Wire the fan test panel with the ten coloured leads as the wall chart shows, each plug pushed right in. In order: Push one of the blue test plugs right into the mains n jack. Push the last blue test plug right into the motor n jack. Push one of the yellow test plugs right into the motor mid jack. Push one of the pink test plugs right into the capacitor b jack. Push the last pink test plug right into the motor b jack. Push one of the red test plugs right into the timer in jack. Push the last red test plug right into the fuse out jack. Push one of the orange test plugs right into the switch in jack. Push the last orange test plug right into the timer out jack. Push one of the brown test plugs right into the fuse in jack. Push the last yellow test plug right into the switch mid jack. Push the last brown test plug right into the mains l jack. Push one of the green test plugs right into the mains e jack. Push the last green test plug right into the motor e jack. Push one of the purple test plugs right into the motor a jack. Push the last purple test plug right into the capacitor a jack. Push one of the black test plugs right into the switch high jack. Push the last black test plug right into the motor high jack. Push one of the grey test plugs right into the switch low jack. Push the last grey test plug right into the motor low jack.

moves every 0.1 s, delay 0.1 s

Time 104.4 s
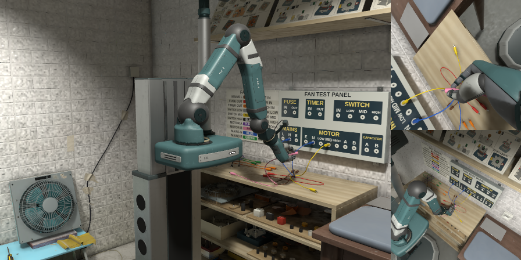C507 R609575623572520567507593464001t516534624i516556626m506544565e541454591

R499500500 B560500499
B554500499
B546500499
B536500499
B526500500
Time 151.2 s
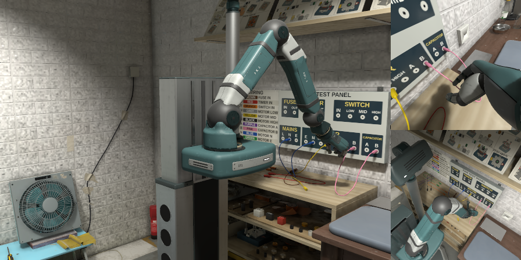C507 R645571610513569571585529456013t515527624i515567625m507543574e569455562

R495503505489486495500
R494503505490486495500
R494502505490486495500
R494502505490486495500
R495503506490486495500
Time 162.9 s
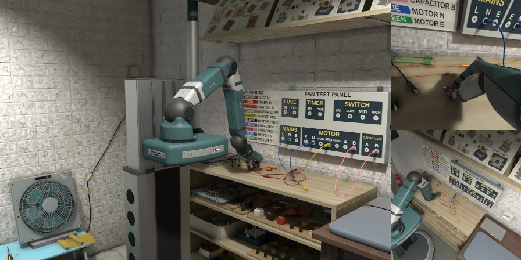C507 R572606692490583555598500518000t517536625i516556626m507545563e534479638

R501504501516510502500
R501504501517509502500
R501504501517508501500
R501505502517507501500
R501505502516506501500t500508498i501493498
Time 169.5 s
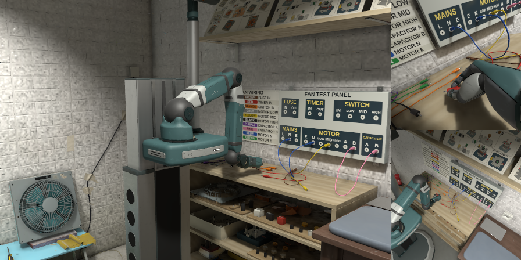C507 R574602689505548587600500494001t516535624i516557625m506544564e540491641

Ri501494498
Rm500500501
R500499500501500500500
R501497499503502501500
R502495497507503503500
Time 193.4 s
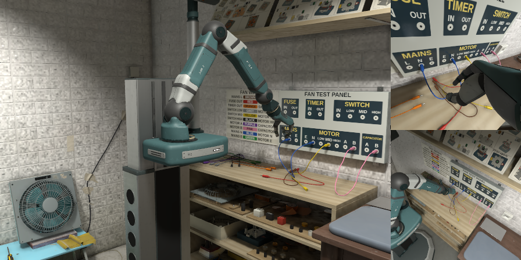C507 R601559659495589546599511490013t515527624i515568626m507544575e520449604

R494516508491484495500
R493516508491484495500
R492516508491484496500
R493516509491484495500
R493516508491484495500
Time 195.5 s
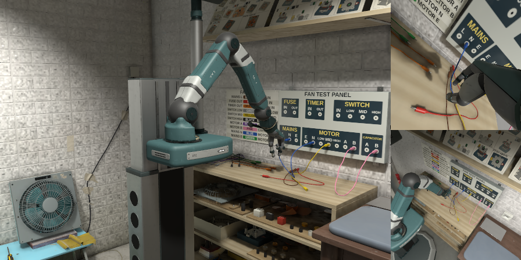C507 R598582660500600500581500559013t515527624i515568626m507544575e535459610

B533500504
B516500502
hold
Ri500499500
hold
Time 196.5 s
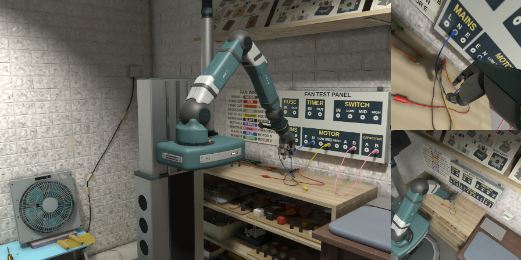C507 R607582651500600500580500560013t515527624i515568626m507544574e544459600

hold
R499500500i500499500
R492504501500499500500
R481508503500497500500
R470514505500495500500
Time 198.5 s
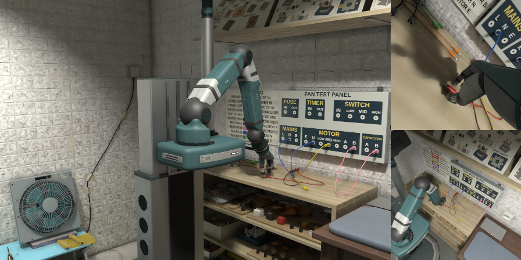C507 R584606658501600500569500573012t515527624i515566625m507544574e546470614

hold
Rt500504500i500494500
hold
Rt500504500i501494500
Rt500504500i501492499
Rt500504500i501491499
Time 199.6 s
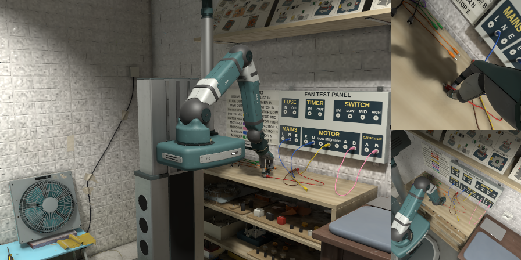C507 R584606659502600500569499572001t515535625i516559627m506544574e546470614

Rt501510497i502490496
R500502500502506504500m500500497
R502502503506512507500t501509497i502489496m500500497
R503502504508515507500m500500497
R503501505509515507500i501491497m500500497
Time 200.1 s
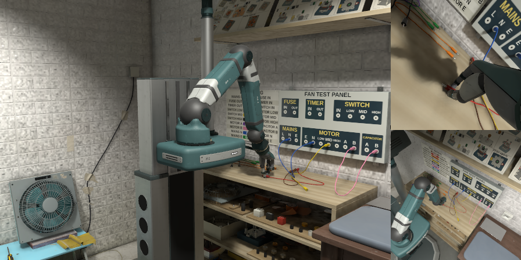C507 R585606659497600504575500566001t515534624i516556625m507544570e547471614

R503501505509515507500m500500497
R504501504510515506500
R503501504511515506500m500500497
R503501504511514505500
R503502504512514505500m500500497
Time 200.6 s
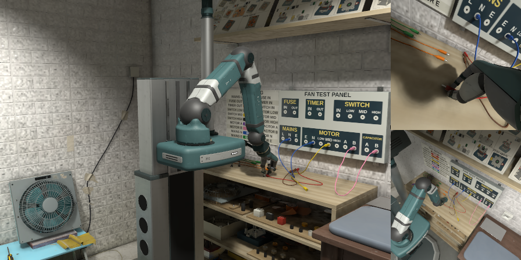C507 R586606662489596524590500543001t515535624i516556626m507544566e548473615

R502502504513514504500
R502502504513513504500
R502502504513512503500
R502503504514511503500
R501503503515511502500
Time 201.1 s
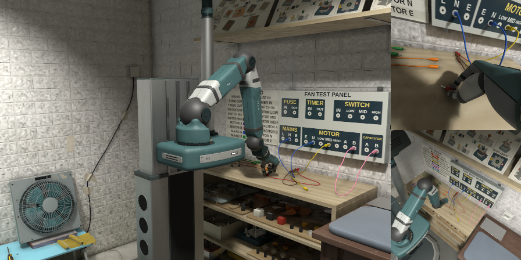C507 R587606666490587548598500521000t515535624i516556626m507544564e550477617

R501503504516510502500
R502503504516509501500
R502504504517509501500
R502504504517508501500
R502504504518507500500
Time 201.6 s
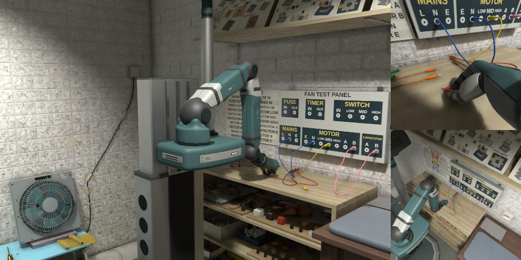C507 R588607669498569572600500503000t516535624i516556625m507544564e553485621

R501504504517506499500t500507498i501494498m500501499
R501503502511503500500t500502499i500498499m500500499
R500502500504501500500t500499500i500501500m500499500
R500501500t500497500i500503500m500499501
hold
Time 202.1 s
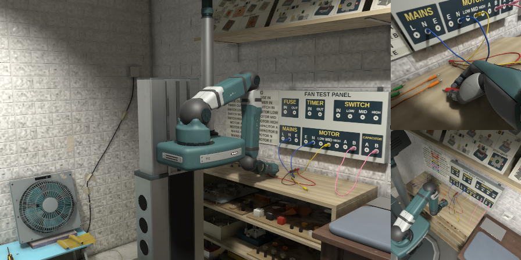C507 R589607671505551586600500495002t516533624i516557625m507544563e556495624

hold
Ri499502500
R500501498
R500501497t498504500i500497500m499500510
hold
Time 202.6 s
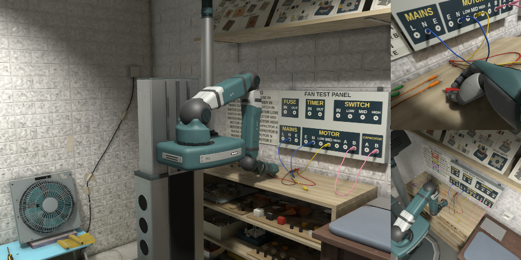C507 R589607671505551586600500495004t517532624i516558625m507544564e556495624

Ri500496500
Rt499502499i500498499
Rt499506498i501494498m500500499
Rt499509497i501492496m501500497
Ri501492497
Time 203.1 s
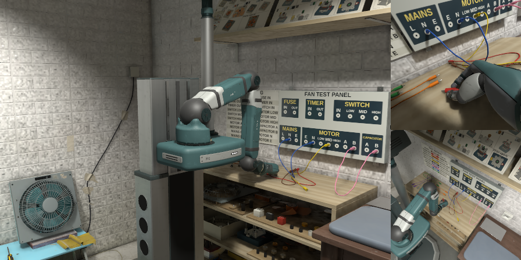C507 R589607671505551586600500494002t517533624i516557625m506544573e556495624

Rm500500497
Rm500500497
R500501499m500500497
hold
R500500499t499510497i501491497m500500497
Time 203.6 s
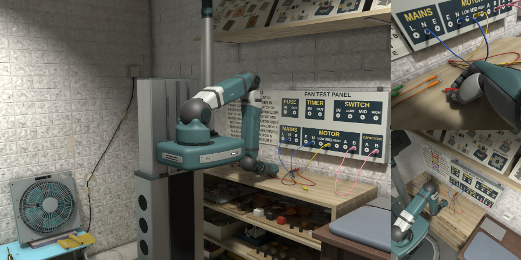C507 R589607671505551586600500494001t517534624i516556625m507544568e556495624

R500496498t500513496i502488496m500500497
R500490496500500500500t500514496m500500497
R500484497t500509497i501492497m500500497
R500483498500500500500t500505499i501495499m500501498
R500489499
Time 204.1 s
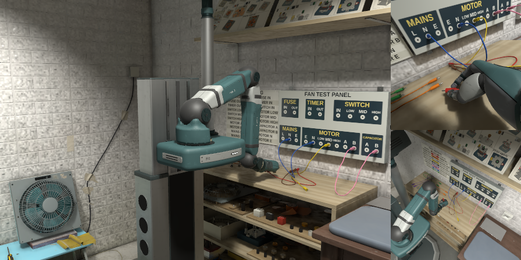C507 R589603669505552586600500494001t516534624i516556625m507544564e555491623

Ri501495498
Rm500500501
hold
R500500500501500500500
R500498499504502502500
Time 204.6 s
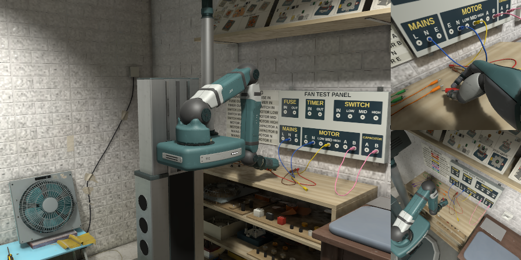C507 R589601669505552586600500494002t516534624i516556625m507545564e555488622

R501495498507504504500
R502493497510505505500
R503492496513506506500
R503492495515507507500
R503491495516507507500
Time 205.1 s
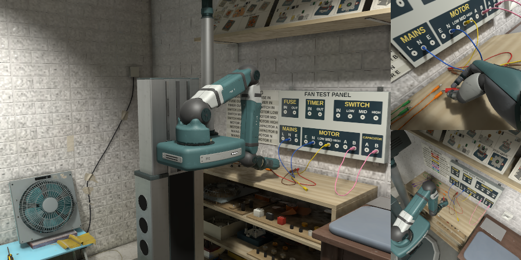C507 R590597668509536593599510486002t516534624i516556625m507545564e555490622

R502491496516506507500t501507498
R502490496516506507500
R503489496516505507500
R504489496516505508500
R504487495516505508500
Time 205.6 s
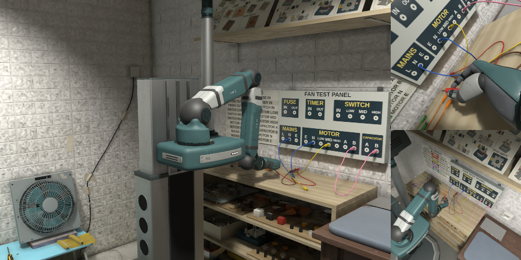C507 R592591666516509598594529482001t516534624i516557625m507545564e557492622

R504485495516505509500
R504481494515504509500
R504476493515504510500
R506471491515505511500
R507466490514505512500
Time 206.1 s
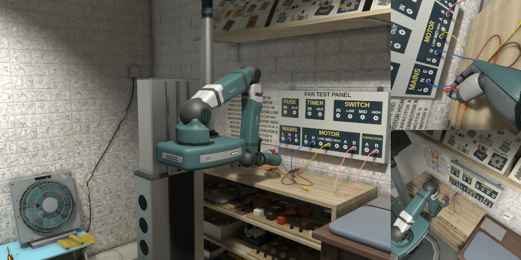C507 R594579663526484595585550485001t516534624i516557625m507545564e556488620

R507463489513505512500
R508460489513505512500
R510457489513505511500t502507498i501494498
R511454488513506511500m500500499
R511452487513506511500
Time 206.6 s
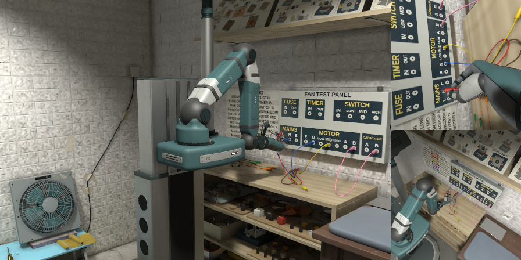C507 R600557657540469586571570493001t517534624i516557625m507545564e549470610

R512451488512506510500
R513450488511506510500t501508498i501492498
R513452489509506510500t500506498i500495498
R512462492500504510500
R512474496491502510500i501494498
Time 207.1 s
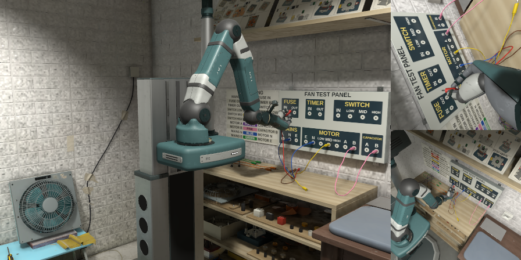C507 R607531650555463575555584501001t517535624i516557625m507545564e532449592

R510485500486500510500t501506498
R509492502483498509500t501508498i501492498
R508496503483497508500t501509498i501490497
R508498503483496508500t501508498i501492497m500500499
R509500505483496508500t501506498i501493498
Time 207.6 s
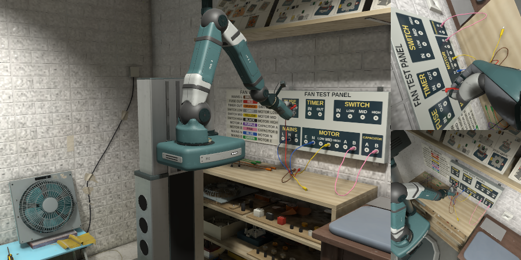C507 R612526651557494582541589478001t517535624i516557625m507545563e518442581

R511500507484495508500t501505498i501494498
R514501510484495509500
R518502513485494509500m500500501
R525504519486494508500
R531506524487494508500
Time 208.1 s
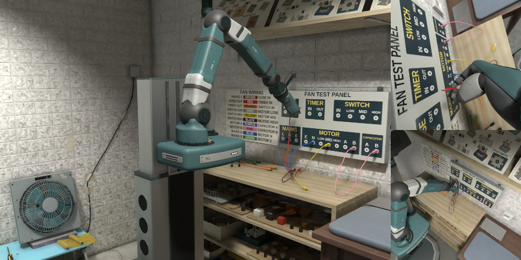C507 R619528657547527584531584456001t517534624i516556625m507545563e521443582

R529509523490495507500
R522511518493496504500t500507498i501493498
R513510510t500509498i501491497
R506508504499499500500t500506498i501494498
R502504501500500500500t500506499
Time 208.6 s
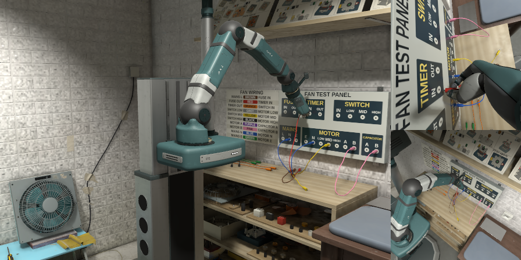C507 R631534666538542582527580447001t517535624i516556625m507545564e535451592

hold
hold
hold
hold
hold
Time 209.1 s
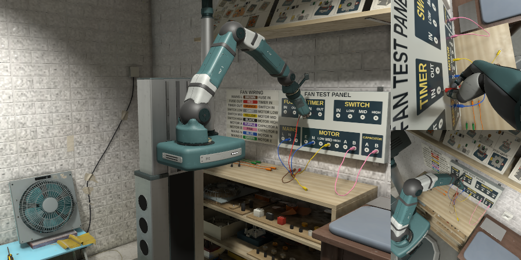C507 R631534666538542582527580447001t517534624i516556625m507545564e536451593

R501499501501501500500
R502498502501502501500
R502499503t501505498i501495498m500500501
R502500502
R502500502m500499501
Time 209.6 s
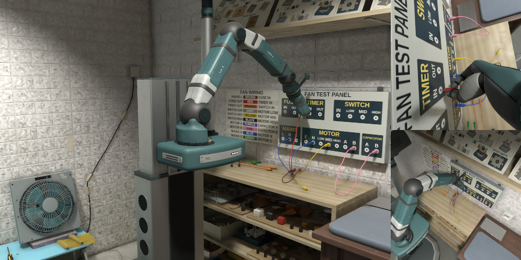C507 R632534667539542582525581447001t517534624i516557625m507545564e536452593

R502499502
R502500502
R502500501
hold
hold
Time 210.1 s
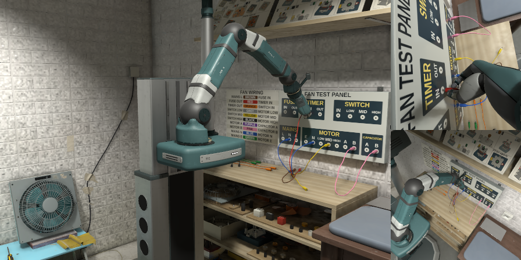C507 R633534668539542582525581447001t517534624i516557625m507544565e537452594

R500500500
hold
hold
R501500501
hold
R501499501
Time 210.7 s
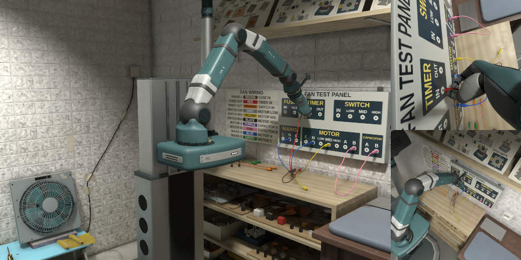C507 R633534668539542582525581447001t517534624i516557625m507544565e537453594

R502499502t500505499m500500501
Rt500506498i500494498m499500500
Rt501507498i501492498m500501499
Rt501508497i501491497m500501498
Rt502509498i502490497
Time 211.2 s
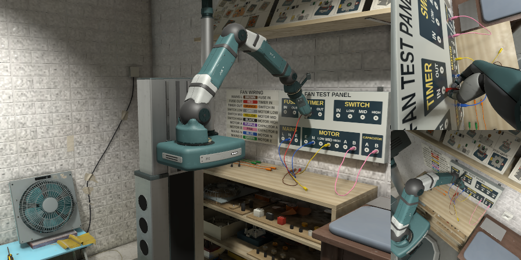C507 R634534668539542582525581447001t516535624i516557625m506544565e538453594

Rt502510497i502489496
Rm500500499
hold
hold
R502500501t502511497i502488496
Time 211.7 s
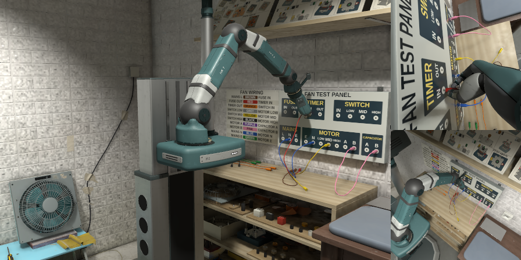C507 R634534668539542582525581447000t517535624i516556625m507545563e538453594

R502500502t502512496i502487495
R502499502
R502500502
hold
hold
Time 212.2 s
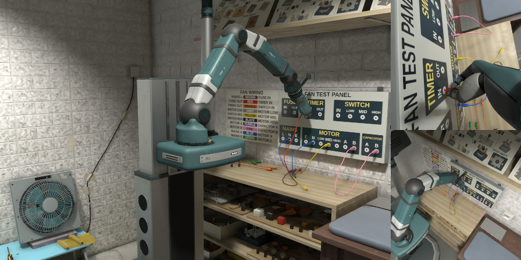C507 R634534669539542582525581447000t517535624i516556625m507545563e538453595

hold
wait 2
R502499502
hold
R502500502
hold
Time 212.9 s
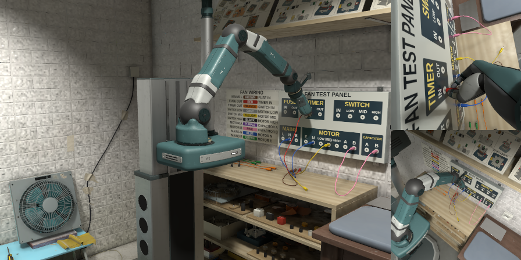C507 R634534669539542582525581447000t516536624i516556625m507545563e538453595

hold
R500500500500500500500
hold
hold
hold
R500500500
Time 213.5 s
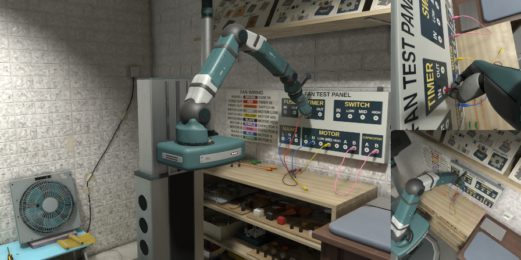C507 R634534669539542582525581447000t517536624i516556625m507545563e538453595

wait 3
Ri502488495
Rt501505498i501494498
Rt500499500i500501500
Rt500498500i500502500
Rt500497500i499503500
hold
Rt500499500i500501500
R498500498500498497500
